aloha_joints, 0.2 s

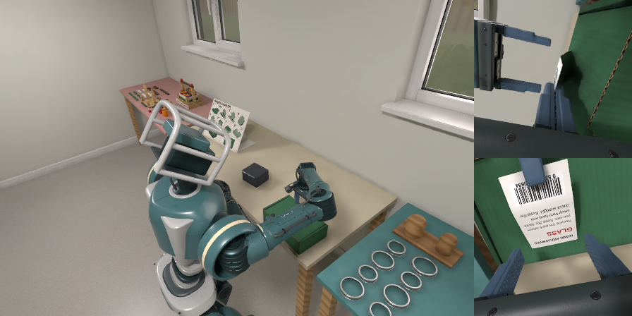R joints 94 10 -110 67 -78 75 57, 540 -42 934, -1 0 -100, 5 100 0, 80. L joints 46 10 -101 99 137 95 -171, 452 -37 913, 100 -3 -6, -6 0 -100, 0. Torso joints 427. Base. Camera -177 -657 1829, 44 71 -55, 82 -57 -8
[0.799, 0.173, -1.771, 1.728, 2.400, 1.658, -2.986, 0.00, 1.647, 0.181, -1.915, 1.175, -1.362, 1.305, 1.000, 0.72, 0.427, 0.000, 0.000, 0.000]

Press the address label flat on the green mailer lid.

[0.804, 0.181, -1.747, 1.762, 2.503, 1.649, -3.014, 0.00, 1.613, 0.173, -1.928, 1.157, -1.380, 1.276, 0.996, 0.36, 0.427, 0.000, 0.000, 0.000]
